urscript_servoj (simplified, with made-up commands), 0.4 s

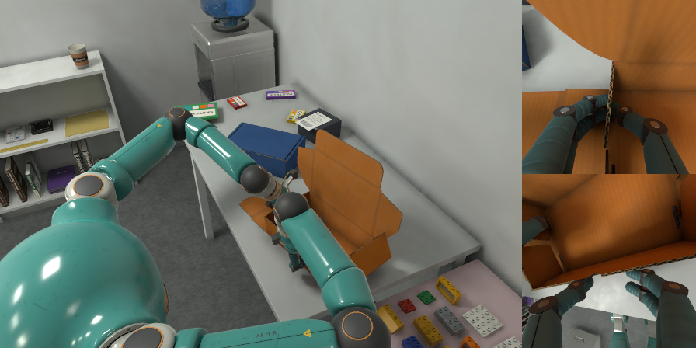R joints 122 60 -75 115 -89 71 1, 493 -24 58, 18 29 -94, -10 -95 -31, 45, tips 0 -30 146, 12 32 147, -12 31 147. L joints 119 62 -84 113 -126 79 1, 618 129 26, 62 7 -78, 10 -100 -1, 0, tips 0 7 145, 12 -7 146, -12 -8 147. Torso joints 304. Base. Camera 119 -612 855, 36 70 -62, 87 -49 -4
right: servoj([2.1344, 1.0533, -1.3076, 2.0158, -1.5547, 1.2462, 0.0251])
right: rq_move(165)
right: set_thumb([0.000, -0.030, 0.146])
right: set_index([0.012, 0.032, 0.147])
right: set_middle([-0.012, 0.031, 0.147])
left: servoj([2.0724, 1.0777, -1.4668, 1.9808, -2.2058, 1.3733, 0.0120])
left: rq_move(255)
left: set_thumb([0.000, 0.007, 0.145])
left: set_index([0.012, -0.007, 0.146])
left: set_middle([-0.012, -0.008, 0.147])
set_torso([0.304])
set_base([0.000, 0.000, 0.0000])

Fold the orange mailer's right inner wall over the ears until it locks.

right: servoj([2.1340, 1.0502, -1.3080, 2.0047, -1.5534, 1.2470, 0.0192])
right: rq_move(157)
right: set_thumb([0.000, -0.035, 0.146])
right: set_index([0.012, 0.030, 0.147])
right: set_middle([-0.012, 0.030, 0.147])
left: servoj([2.0556, 1.0760, -1.4787, 1.9968, -2.2558, 1.3716, 0.0410])
left: set_thumb([0.000, -0.005, 0.139])
left: set_index([0.012, 0.003, 0.142])
left: set_middle([-0.012, 0.003, 0.141])
set_base([0.000, 0.000, -0.0004])
